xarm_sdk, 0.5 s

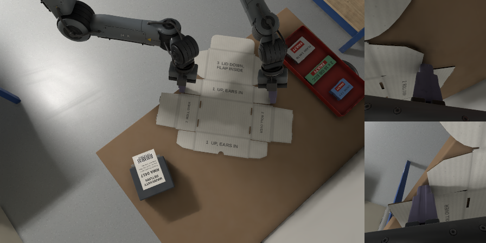R 456 -70 19, 14 -16 -98, 73 68 0, 0. L 703 165 25, 53 -8 -84, 68 64 37, 0. Base. Camera 730 -296 939, -18 15 -97, 63 78 0
right.set_servo_cartesian([455.7, -69.6, 18.6, -179.7, 12.5, 133.2])
right.set_gripper_position(0)
left.set_servo_cartesian([702.8, 165.3, 25.4, 156.4, 23.4, 123.5])
left.set_gripper_position(0)
base.move(0.0, 0.0, 0.0)

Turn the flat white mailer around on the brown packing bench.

right.set_servo_cartesian([481.9, -87.2, 39.2, -179.3, 15.5, 144.7])
left.set_servo_cartesian([664.4, 178.8, 43.3, 160.3, 24.4, 136.2])
left.set_gripper_position(3)
base.move(0.0, -0.1, 0.0)
